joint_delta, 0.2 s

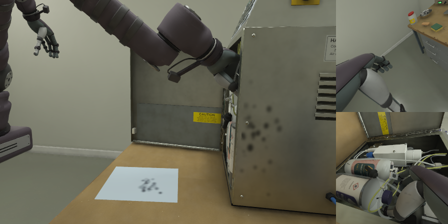R joints -23 -32 -100 105 -114 -7 8, 87 -892 233, -14 -70 -70, 98 -20 1, 23, tips 15 15 140, 15 72 140, 6 35 79, -9 32 69, -22 32 62. L joints -27 18 18 94 129 -63 -121, 482 -79 370, 0 0 -100, -100 0 0, 114, tips 15 24 137, 21 -109 141, 4 -109 141, -13 -110 136, -28 -111 118. Torso joints 521. Camera -512 -779 309, 97 15 -17, 16 -99 2

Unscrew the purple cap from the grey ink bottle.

R499415594522462677523507t499494500i500502500m500500500r500500500l500500500 L500500500499500499499500
